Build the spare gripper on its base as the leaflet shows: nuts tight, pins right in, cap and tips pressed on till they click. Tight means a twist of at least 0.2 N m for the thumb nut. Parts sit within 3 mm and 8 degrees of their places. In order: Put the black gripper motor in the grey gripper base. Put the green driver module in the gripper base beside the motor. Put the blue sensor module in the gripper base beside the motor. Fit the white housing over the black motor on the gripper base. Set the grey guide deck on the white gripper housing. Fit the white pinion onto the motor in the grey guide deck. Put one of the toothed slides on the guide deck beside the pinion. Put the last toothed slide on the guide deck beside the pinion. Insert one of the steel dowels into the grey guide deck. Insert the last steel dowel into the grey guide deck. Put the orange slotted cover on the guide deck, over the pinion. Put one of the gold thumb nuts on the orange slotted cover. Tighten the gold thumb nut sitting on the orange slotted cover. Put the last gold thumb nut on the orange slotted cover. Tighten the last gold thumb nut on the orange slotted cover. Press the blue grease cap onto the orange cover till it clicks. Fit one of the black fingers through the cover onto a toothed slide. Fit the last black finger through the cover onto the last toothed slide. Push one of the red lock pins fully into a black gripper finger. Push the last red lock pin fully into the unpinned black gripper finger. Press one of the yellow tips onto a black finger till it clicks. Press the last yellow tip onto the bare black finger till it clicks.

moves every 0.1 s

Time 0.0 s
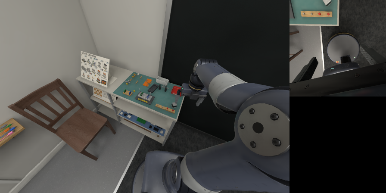C548 R561614335500600500599500486110e545528257 E509548

R500501500
B501502499
B503508497
R500501500 B506517493
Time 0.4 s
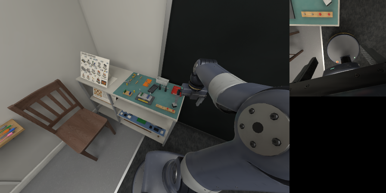C548 R561614336500600500599500486110e545528257 E509548

B510526490
B513533487
B516540483
B519547480
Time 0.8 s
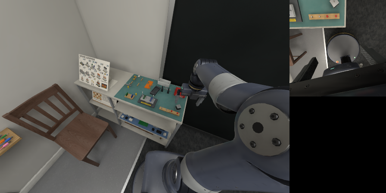C548 R561613336500600500599500486110e547528256 E509548

B521553479
B523557477
B524560475
B525562474
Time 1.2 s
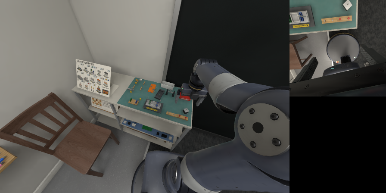C548 R561614335500600500599500486110e548528256 E509548

B526565474
B526566473
B525565474
B525563474
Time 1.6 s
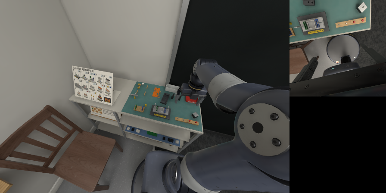C549 R561614335500600499599499486110e549528253 E509548

B525560476
B521554478
B519548480
B518543482
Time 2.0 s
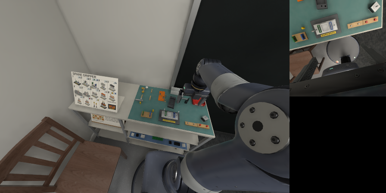C549 R565613335500600500599500486110e551527256 E509548

B515536485
B511529488
B508522491
B505513495
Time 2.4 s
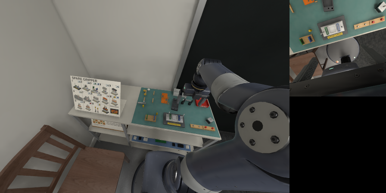C549 R565613335500600500599500486110e550527256 E509548

hold
hold
hold
hold
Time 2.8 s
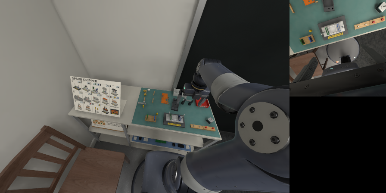C549 R565613335500600500599500486110e549527257 E509548

hold
hold
hold
E490502
E466506
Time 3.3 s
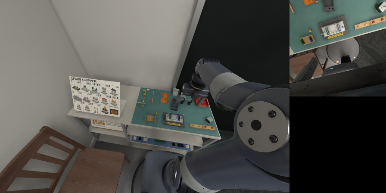C549 R563613336500600500599500488110e548527258 E508549

E438510
E420513
E425512
E449508
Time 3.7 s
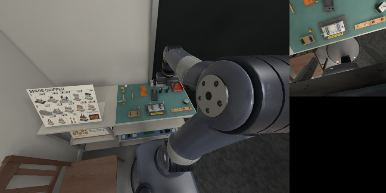C551 R527612350500600500598500518110e537526271 E490551

hold
hold
hold
hold
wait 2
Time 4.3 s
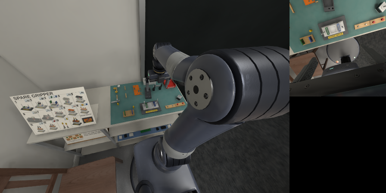C552 R520611352500600500597500524110e535526273 E487552

R510507504500499500460
R519514509500497500460
R530523515500494500460
R539530520500491500460
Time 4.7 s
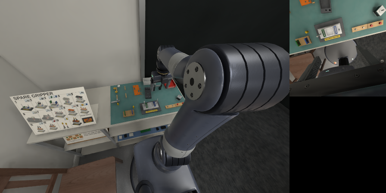C552 R527617355500600500596500529087e535526279 E487552

R546534523500489500462
R548536525500487500500
R547536525500485500500
R548537525500484500500
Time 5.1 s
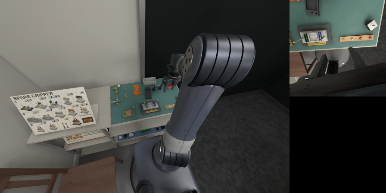C552 R546632366499600499589501546051e540530296 E487552

R548536525501484499500
R549536525501485499500
R549536525501486500500
R547536524501486500500
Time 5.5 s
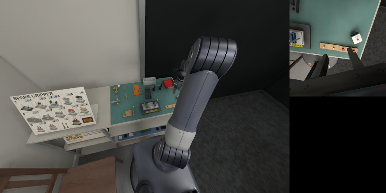C552 R567647377499600500576501565049e550539313 E487552

R541536521500488499500
R532533517500492499500
R521527511501495499500
R511520505501497500500
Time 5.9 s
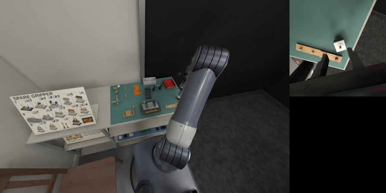C552 R580661384500600500567501574049e559549324 E487552

R504511502
R502506500
hold
hold
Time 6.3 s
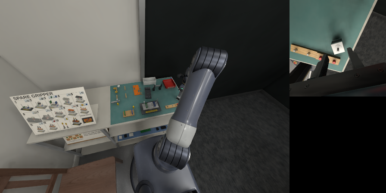C552 R581664384500600500566500575049e560551326 E487552

hold
hold
hold
R502502500
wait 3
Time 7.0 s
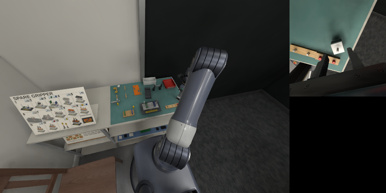C552 R581664385500600500566500575049e560551326 E487552

R501508501500499500500
R501516502
R500521501
R500521500
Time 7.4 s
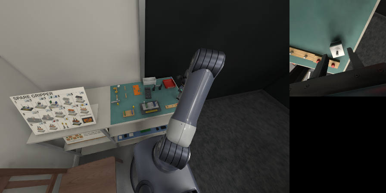C552 R581669385500600500565500576049e561554329 E487552

R501519500
R501516500
R501511500
R501507500
